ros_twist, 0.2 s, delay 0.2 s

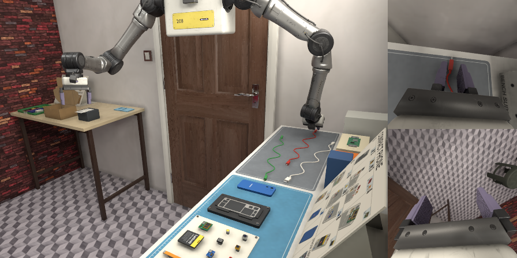R 473 -395 278, 17 3 -98, 81 -57 12, 94. L -212 550 46, -77 14 -62, 18 98 0, 24. Base. Camera 1325 576 523, -85 -41 -32, -42 91 -5

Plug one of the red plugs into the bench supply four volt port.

right_twist: {linear: {x: 0.000, y: 0.000, z: 0.000}, angular: {x: 0.00, y: 0.00, z: 0.00}}
right_gripper: {position: 0.094}
left_twist: {linear: {x: -0.014, y: 0.001, z: -0.033}, angular: {x: 0.00, y: 0.00, z: 0.00}}
left_gripper: {position: 0.024}
cmd_vel: {linear: {x: 0.000, y: 0.000}, angular: {z: 0.00}}
